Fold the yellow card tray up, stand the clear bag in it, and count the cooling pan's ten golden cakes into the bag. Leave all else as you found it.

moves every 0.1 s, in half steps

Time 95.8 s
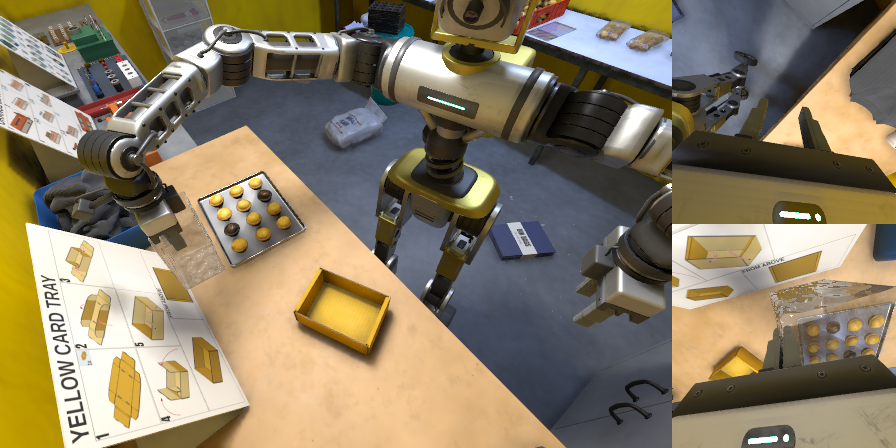C552 R420625336500600500441500581002e445568403 L589622302500600500454501411044e657584319

hold
hold
hold
hold
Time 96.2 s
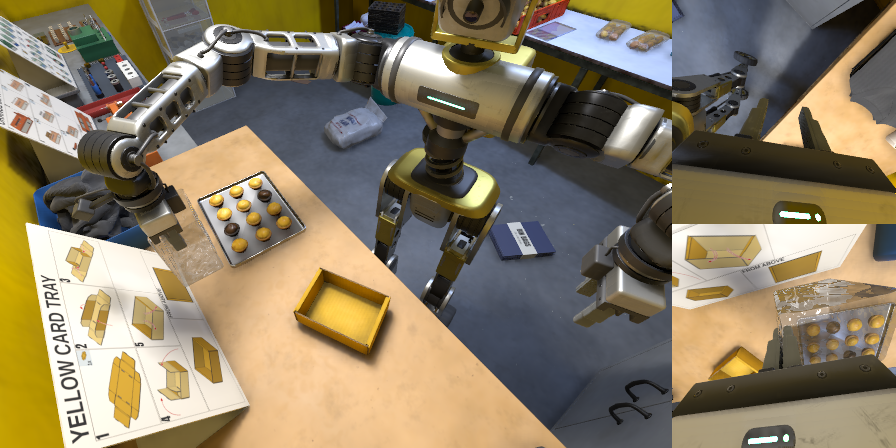C552 R420625336500600500441500581002e445568403 L589622302500600500454500411044e657584319

hold
hold
hold
hold
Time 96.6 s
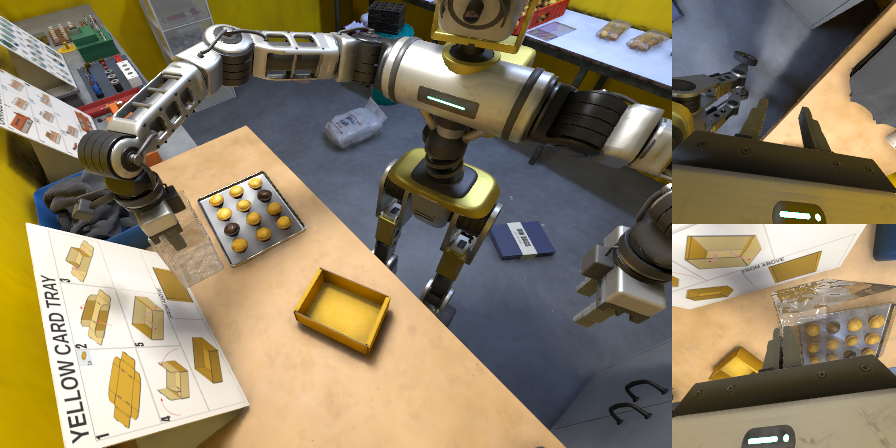C552 R420625336500600500441500581002e445568403 L589622302500600500454500411044e657584319

hold
hold
hold
hold
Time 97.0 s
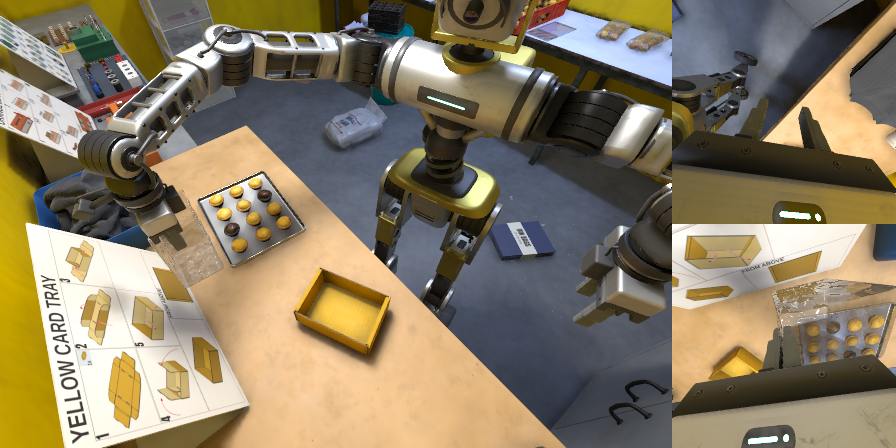C552 R420625336500600500441500581002e445568403 L589622302500600500454500411044e657584319

hold
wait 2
R537498492500494500500e502488502
R575498483500488500500e506476502
R596498478500486500500e506482496
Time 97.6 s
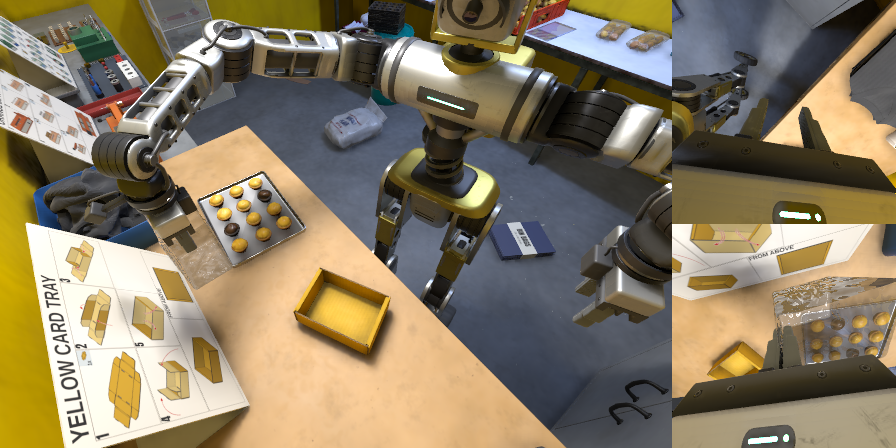C552 R427624334500600500438500578002e446566404 L589622302500600500454501411044e657584319

R602500477500484500500e509486491
R604500477500484500500e513486483
R606498477500484498500e516486477
R604498477500484498500e520488471
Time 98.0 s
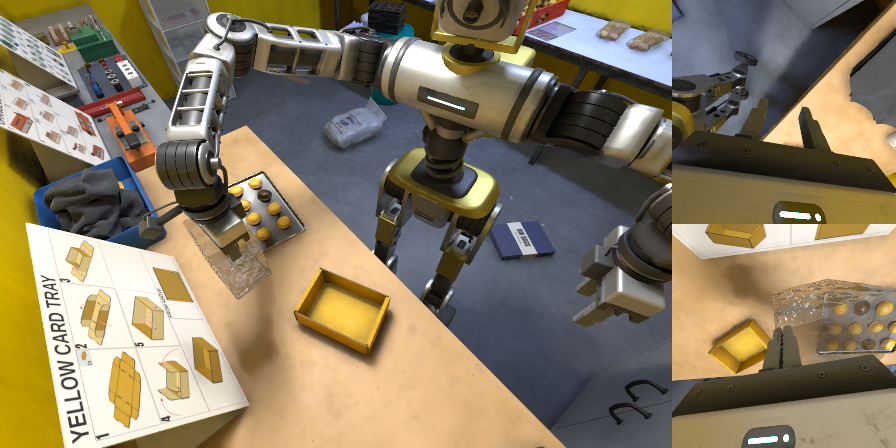C552 R450624329500600500429500570002e449562401 L589622302500600500454501411044e657584319

R604500477500482500500
R604500477500482500500
R604498477500484498500
R602500477500484498500
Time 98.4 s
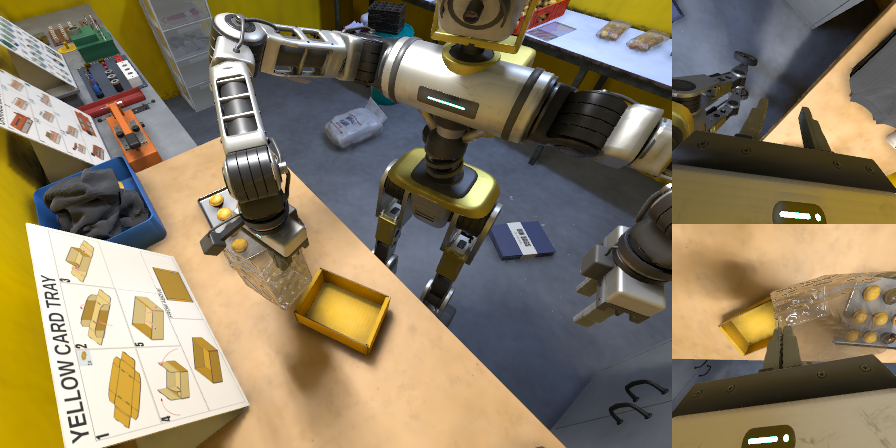C552 R473624323500600500421500561002e455560392 L589622302500600500454500411044e657584319

R602500477500482500500
R604500477500482500500
R604500477500484500500
R596500478500486500500
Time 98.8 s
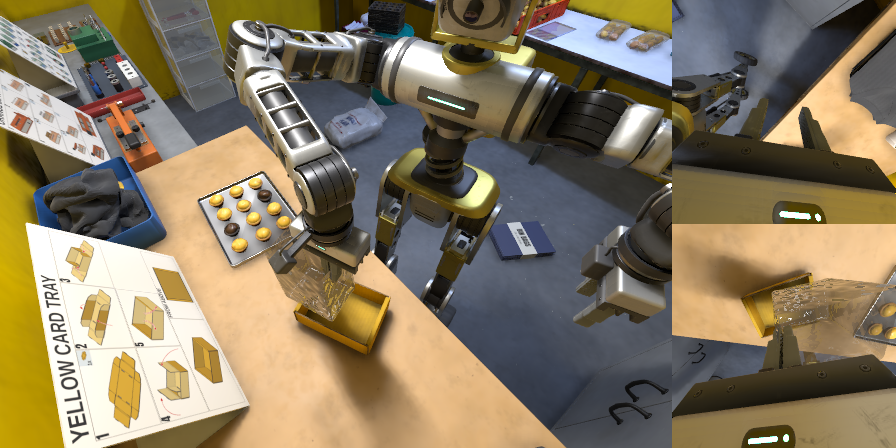C552 R496624318500600500413500550002e464560382 L589622302500600500454500411044e657584319

R584500480500486498500
R549500487
R514500497
hold
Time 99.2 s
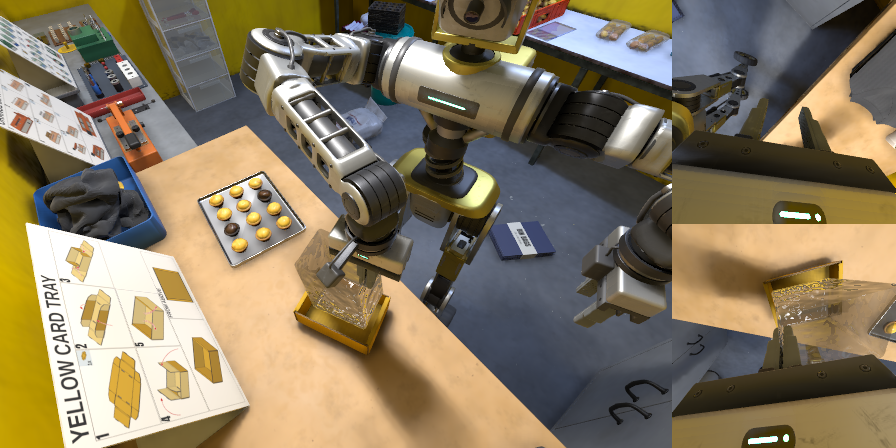C552 R507624315500600501411500545002e471560376 L589622302500600500454500411044e657584319

hold
hold
hold
R500500500
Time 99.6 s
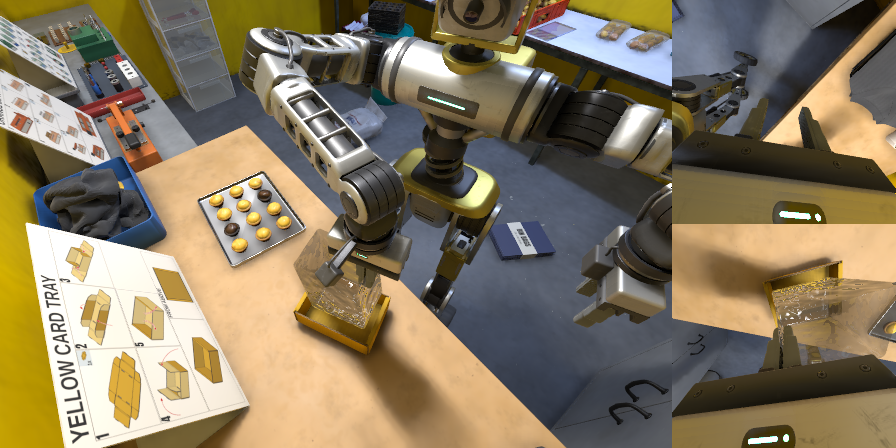C552 R507624315501600500411500545002e471560377 L589622302500600500454500411044e657584319

Re504492500
hold
hold
hold
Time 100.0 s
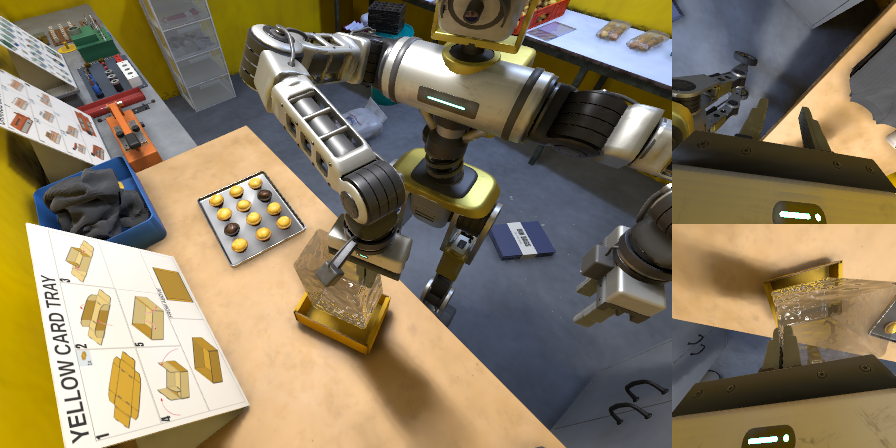C552 R507624315501600500411500545002e471559377 L589622302500600500454500411044e657584319

hold
hold
hold
hold
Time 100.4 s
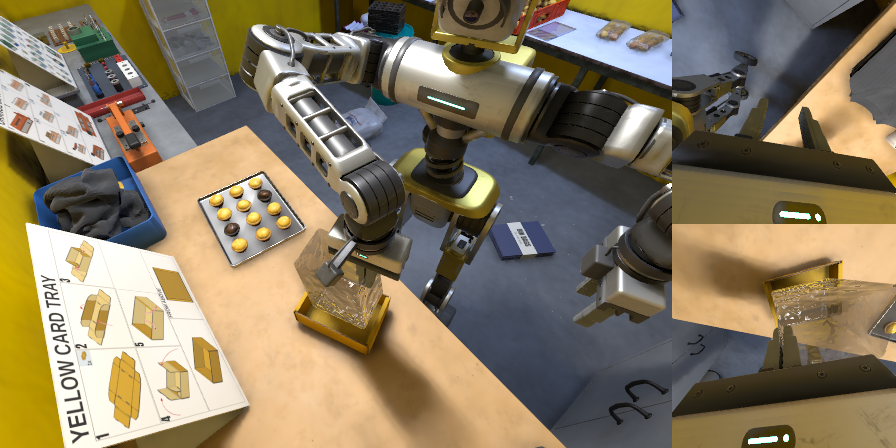C552 R507624315500600500411500545002e471559377 L589622302500600500454500411044e657584319

hold
R494522500500494500500
R490546497500492500500
R492560497500494500500
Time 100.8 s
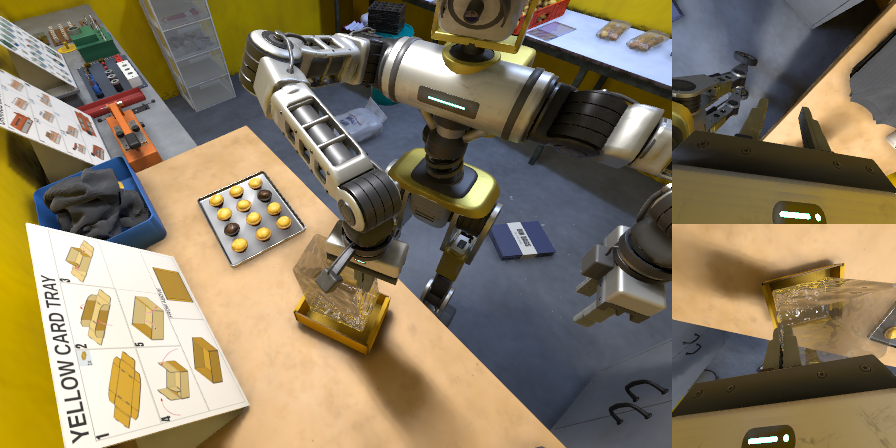C552 R506629315501600501409500542002e470562376 L589622302500600500454500411044e657584319

R498560498
R506552498
R510540497498502500500
R510532497
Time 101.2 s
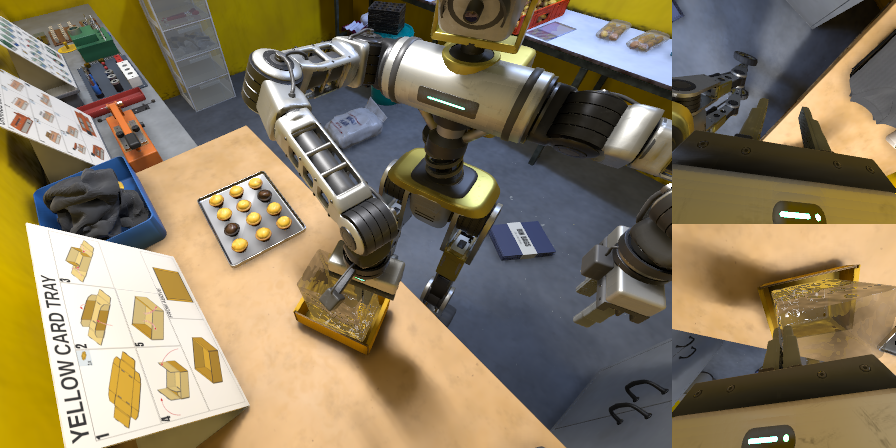C552 R507640314500600500409500542002e470567374 L589622302500600500454500411044e657584319

R510526497500502500500
R506514498
hold
R500500500
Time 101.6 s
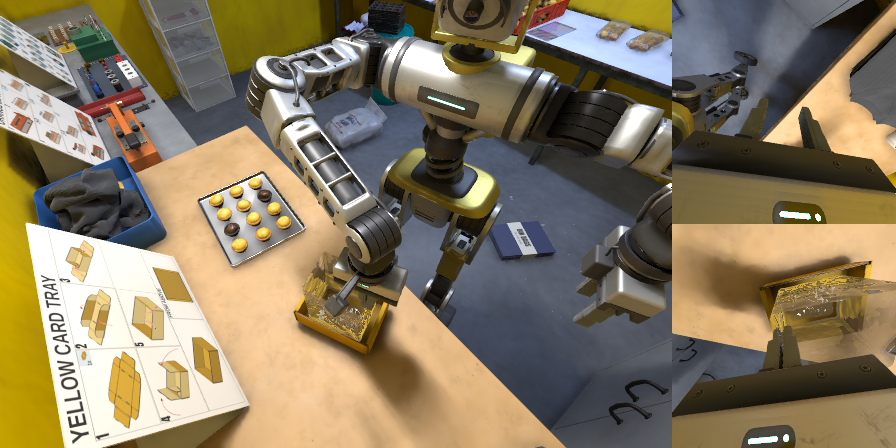C552 R508644314500600500410500543002e471569373 L589622302500600500454500411044e657584319

hold
R500500500500500500540
R500500500500500500540
R500500500500500500540
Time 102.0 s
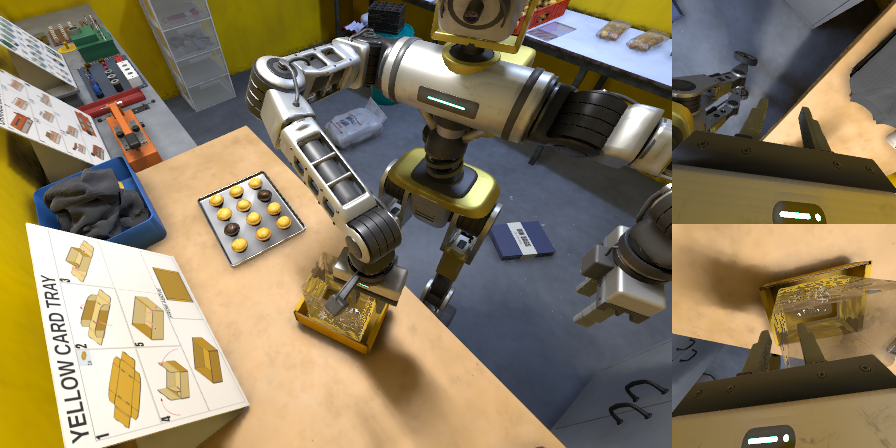C552 R508644314500600500410500543043e471569373 L589622302500600500454500411044e657584319

R500500500500500500514
hold
hold
R500494500
R500466500
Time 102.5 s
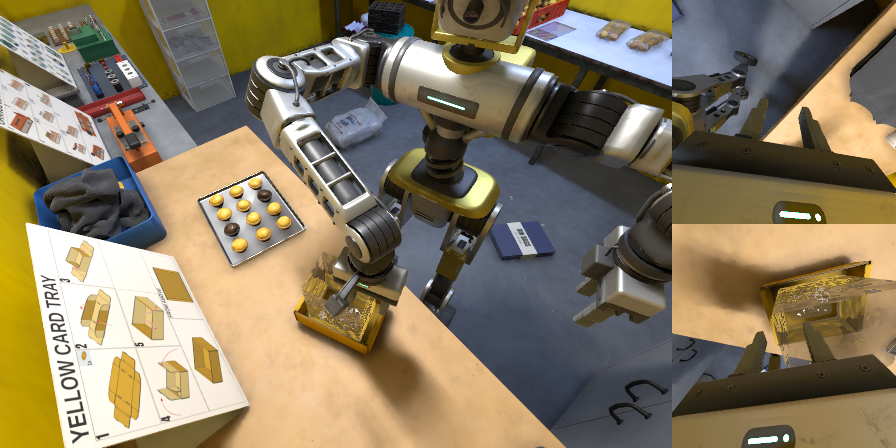C552 R508643314500600500410500543052e471569373 L589622302500600500454500411044e657584319

R498436502
R491420515
R480424533
R460454557
